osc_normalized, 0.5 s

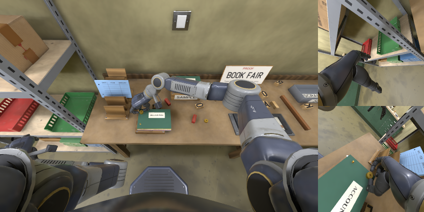R 448 103 55, 0 0 -100, -16 99 0, 12, tips 14 28 106, 22 66 108, 6 44 70, -9 40 63, -21 39 57. L 227 544 85, -7 34 -94, -85 -51 -13, 96, tips 15 12 123, 21 -106 124, 4 -106 125, -13 -107 122, -28 -104 102. Base. Head 0 56. Camera 104 1 628, 56 0 -83, 0 -100 0

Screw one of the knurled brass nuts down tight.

[0.000, 0.000, 0.000, 0.000, 0.000, 0.000, 1.00, 0.026, 0.072, -0.012, -0.012, -0.077, -0.019, 0.000, 0.000, 0.000, 0.000, 0.000, 0.000, 0.000, 0.000, 0.000, 0.000, 0.000, 0.000, 0.000, 0.000, 0.000, -1.00, 0.000, 0.000, 0.000, 0.000, 0.000, 0.000, 0.000, 0.000, 0.000, 0.000, 0.000, 0.000, 0.000, 0.000, 0.000, 0.000, 0.000, 0.000, 0.000, 0.000]
